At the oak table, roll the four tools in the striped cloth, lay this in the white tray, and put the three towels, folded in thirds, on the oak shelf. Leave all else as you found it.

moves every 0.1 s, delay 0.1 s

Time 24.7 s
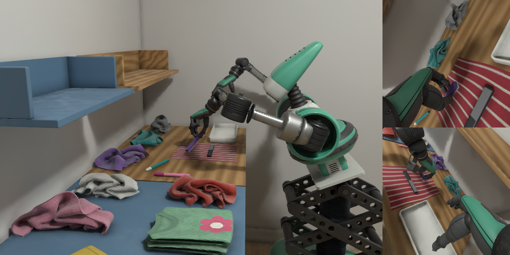C514 R544581723500600500407500463096t515488623i521606624m504606625r487607622l472604602e632582749 L510612665488597480586500448011t515468624i524441626m507442625r490457556l478458551e541563576

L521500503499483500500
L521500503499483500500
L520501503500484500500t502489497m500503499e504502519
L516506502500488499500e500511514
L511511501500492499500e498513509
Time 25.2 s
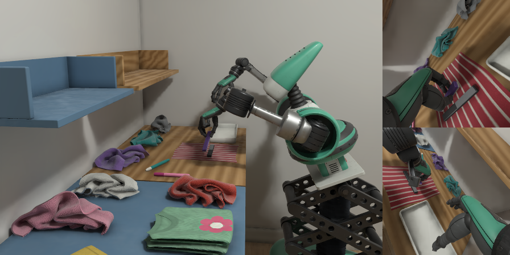C514 R544581723500600500407500463096t515488623i521606624m504606625r487607622l472604602e632582749 L521612667494597477597501477011t516469624i524441626m506443624r490457556l478458551e544561586

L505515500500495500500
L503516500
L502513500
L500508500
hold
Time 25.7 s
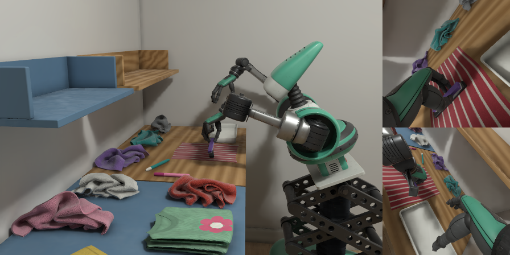C514 R544581723500600500407500463096t515488623i521606624m504606625r487607622l472604602e632582749 L525619667496597476599500485012t516469624i524441626m506443624r490457556l478458551e544566589

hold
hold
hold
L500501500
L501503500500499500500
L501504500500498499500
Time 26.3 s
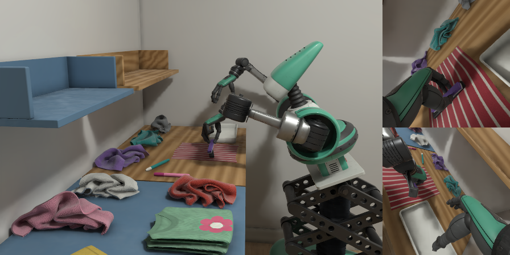C514 R544581723500600500407500463096t515488623i521606624m504606625r487607622l472604602e632582749 L525620667496597476599500485012t516469624i524441626m506443624r490457556l478458551e543566589

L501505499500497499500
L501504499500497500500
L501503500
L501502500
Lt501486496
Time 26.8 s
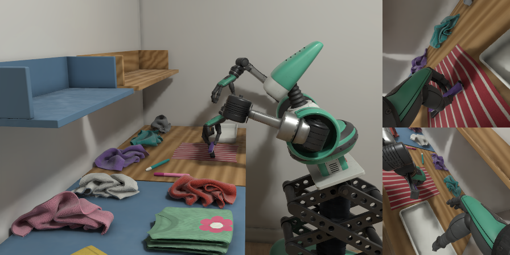C514 R544581723500600500407500463096t515488623i521606624m504606625r487607622l472604602e632582749 L525622667497597476599500489012t516469624i524441626m506443624r490457556l478458551e543567590

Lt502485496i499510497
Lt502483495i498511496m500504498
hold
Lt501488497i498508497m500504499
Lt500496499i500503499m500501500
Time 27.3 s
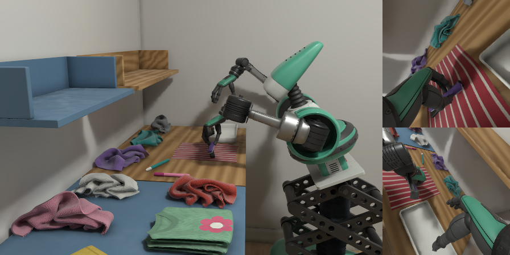C514 R544581723500600500407500463096t515488623i521606624m504606625r487607622l472604602e632582749 L525622667497597476599500489011t515468624i524441626m506443624r490457556l478458551e543567590

Lt500501500i501499500m500499500
Lt500501500i500499500m500498500
Lt500502500i500498500m500497500
Lt500502500i500498500m500496501
Lt500505500i500493500m500492501r500501501l500501501
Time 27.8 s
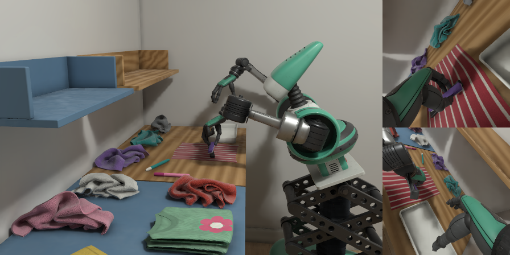C514 R544581723500600500407500463096t515488623i521606624m504606625r487607622l472604602e632582749 L525622667497597476599500489017t515472624i524439626m506441624r490457556l478458551e543567590

Lt500510500i500487500m500486501r500501502l500500503
Lt500508500m500489501r500502506l500501504
Lt500504500i500494499r500501504l501502506
Lr501503504
Lr500502503l501500502
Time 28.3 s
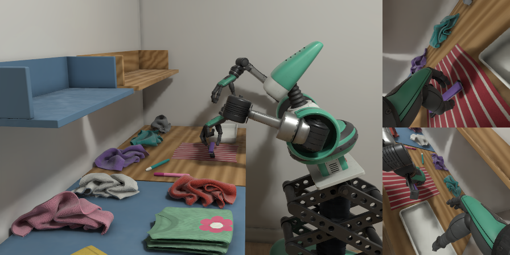C514 R544581723500600500407500463096t515488623i521606624m504606625r487607622l472604602e632582749 L525623667498597476599500489038t515480624i524427626m506427625r490459561l478460557e543568590

Lr500501503l500500502
hold
hold
L500497500r500499501l501501501
L500493500r500499501
L500485500r500499501
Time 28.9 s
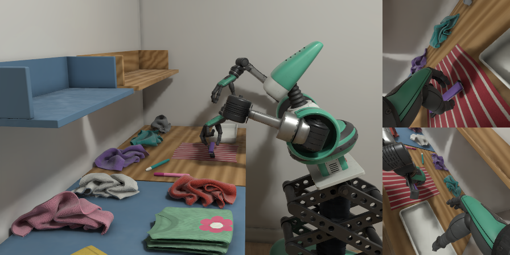C514 R544581723500600500407500463096t515488623i521606624m504606625r487607622l472604602e632582749 L525622667498597476599500489038t515480624i524427625m506427625r490460565l479461560e543567590

L500479499
L499476497500501500500e503487497
L497477494500503500500
L494483486501507499500
L490490478501511498500
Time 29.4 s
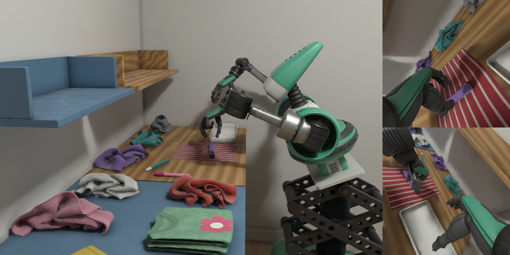C514 R544581723500600500407500463096t515488623i521606624m504606625r487607622l472604602e632582749 L524612666497597476599500487038t515480624i524427625m506427625r490460566l479461560e544563588

L486496471502514498500
L485498468502516498500
L485499466502517497500
L485500466502517497500e499506451
L484500466502516497500
